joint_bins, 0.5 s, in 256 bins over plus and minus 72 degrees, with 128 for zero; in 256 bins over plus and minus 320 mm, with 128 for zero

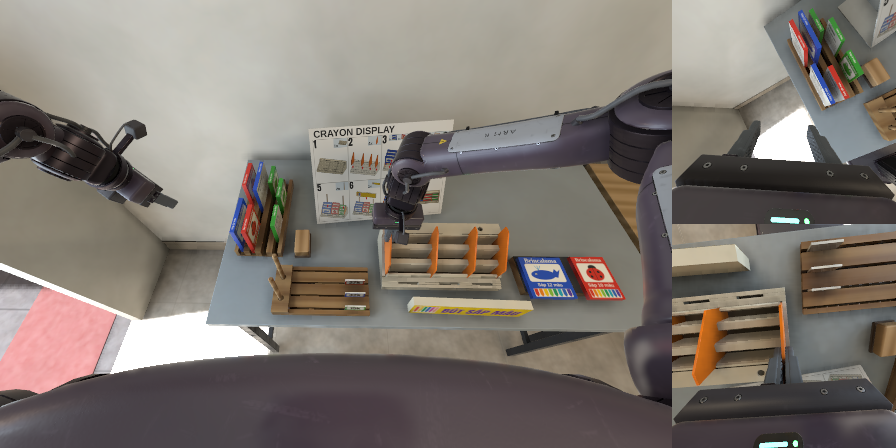R joints 97 25 -128 91 -54 5 -23, 486 -140 143, 0 0 -100, 2 100 0, 3. L joints 100 80 -105 107 -65 -10 80, 512 398 290, 38 1 -93, -53 -82 -22, 66. Torso joints 872. Base. Head 0 57. Camera 127 2 769, 54 0 -84, 0 -100 0

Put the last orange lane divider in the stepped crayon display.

119 127 131 121 128 124 124 1 128 128 128 128 128 128 128 153 128 128 128 128 128 128
